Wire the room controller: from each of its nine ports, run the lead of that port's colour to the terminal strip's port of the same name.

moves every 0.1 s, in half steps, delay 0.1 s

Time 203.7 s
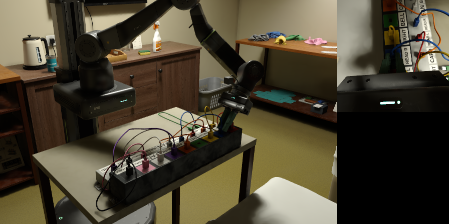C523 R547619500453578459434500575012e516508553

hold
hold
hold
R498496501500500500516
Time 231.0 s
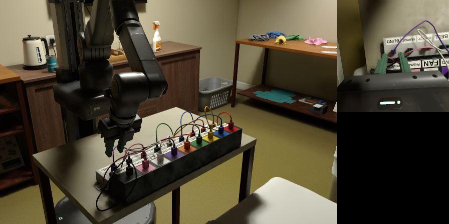C523 R460614448473592530575501566028e462497497

hold
hold
hold
hold
R499526507502500499500
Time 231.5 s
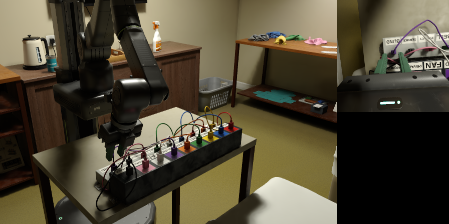C523 R461615448473591530575501566028e463497496

R496550512
R494554511
R493542509499500498497
R494526507499500498508
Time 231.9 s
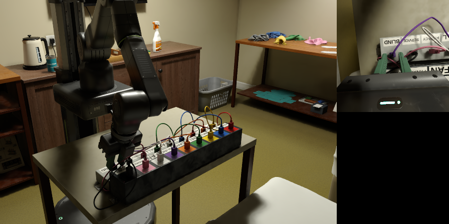C523 R459626450474591531575499566028e464503493

R498512505
R499504503
hold
R499500503500500500490
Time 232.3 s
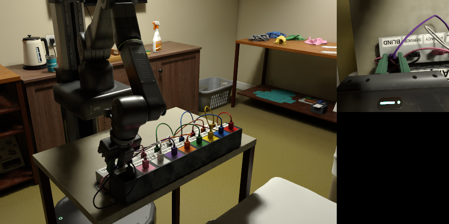C523 R459627450474591531575499566026e464504492

R499500503500500500490
R499500503500500500490
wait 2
R500498504500500500492
R500498504500500500492
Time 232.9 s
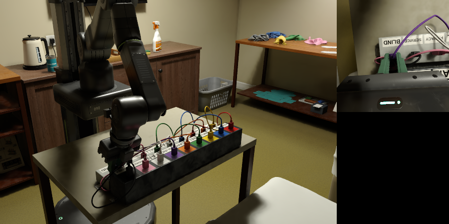C523 R459627450474591531575499566015e464504492

R500498504500500500492
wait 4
R500504504
R498510505
R498518505
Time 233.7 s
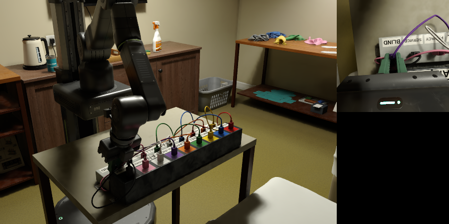C523 R459627450474592530575500566015e464504492

R496524506
R497524508
R497524508
hold
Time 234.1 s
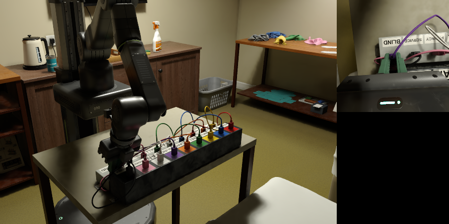C523 R459627450473592530575500566015e464504492

hold
R498512505
R498502505
R500500504
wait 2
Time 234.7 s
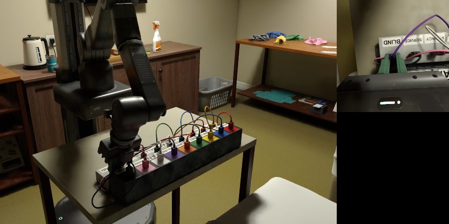C523 R459627450474592530575500566015e464504492

R500498504500500500513
hold
hold
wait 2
R499500503
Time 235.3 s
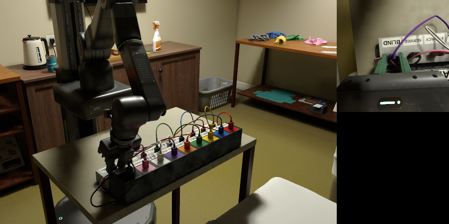C523 R459627451474592530575500566028e464503493

R502488499
R505466496495500498500
R506438493489500494500
R507410495480504489500
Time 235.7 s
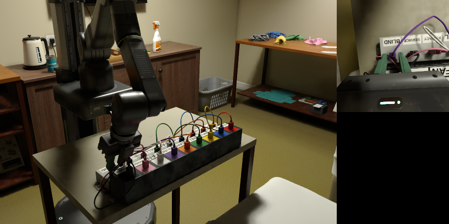C523 R460618449476594525575501566028e463498496

R506396500470508480500
R509390507459512469500
R518396523455514465500
R530406542455510465500
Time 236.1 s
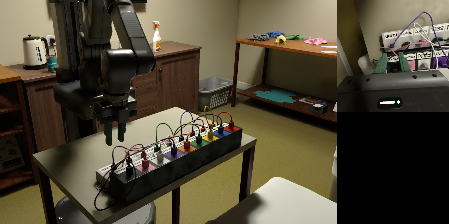C523 R462599451496600501580502559028e453474515

R542432558460506467500
R546464568464504470500
R549490571464500472500
R549498571462496470500
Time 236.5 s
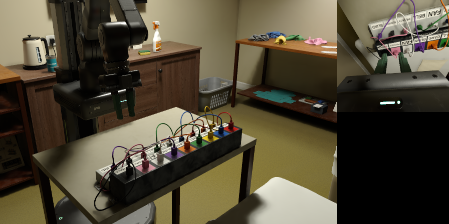C523 R473590466521593470582500557028e447461536

R548498569460492471500
R549498571458486472500
R552504574461482473500
R557512574465482473500
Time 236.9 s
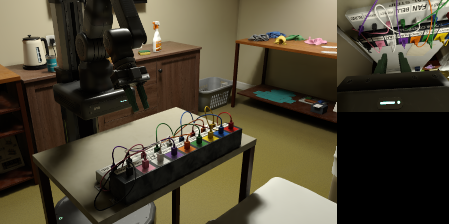C523 R482590479539577450577502564028e451459544

R557526574472484475500
R553540571479490476500
R542542558485494480500
R530534540489494485500
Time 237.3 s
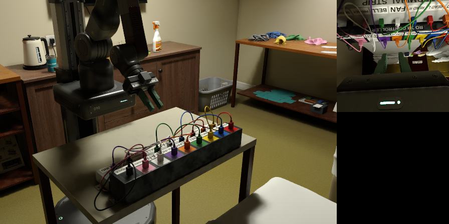C523 R493597494555561442572501569028e473470538

R516518522494496490500
R504506509
R499500503
hold
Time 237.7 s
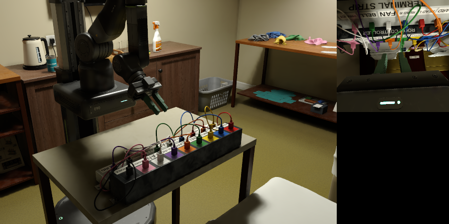C523 R495600497558557442571500570028e481476536

hold
R501472497
R504442494500500500540
R505418491500500500540
R507412491500500500540
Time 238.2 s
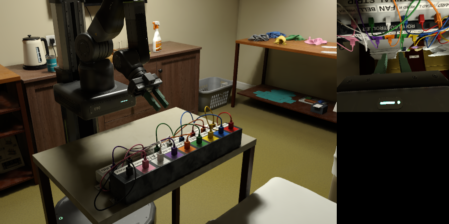C523 R496592496558557442571500571028e468465545

R508420492500500500540
R506436493500500500540
R505462496500500500523
hold
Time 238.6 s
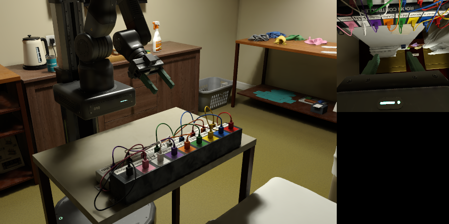C523 R497577494558556442571500571068e450455557

R500498500
hold
hold
hold
hold
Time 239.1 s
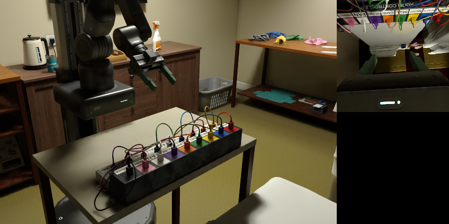C523 R497576494558557442571500571080e450455557

hold
R497500499
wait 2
R500500500
hold
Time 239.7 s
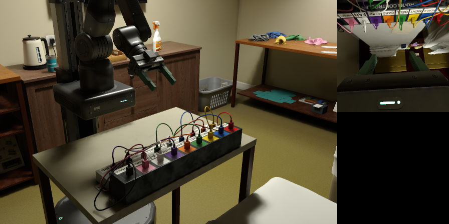C523 R497576494558557442571500571080e450455557

hold
hold
hold
hold
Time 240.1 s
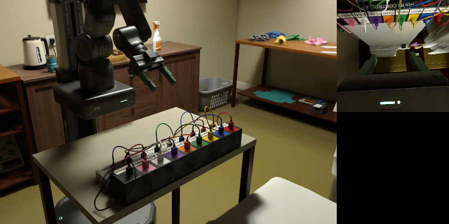C523 R497576494558557442571500571080e450455557

hold
hold
hold
hold
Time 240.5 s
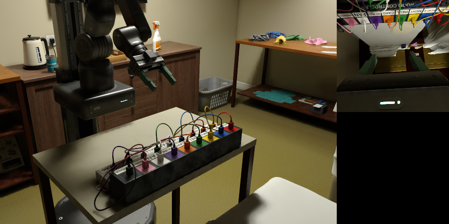C523 R497576494558557442571500571080e450455557

done
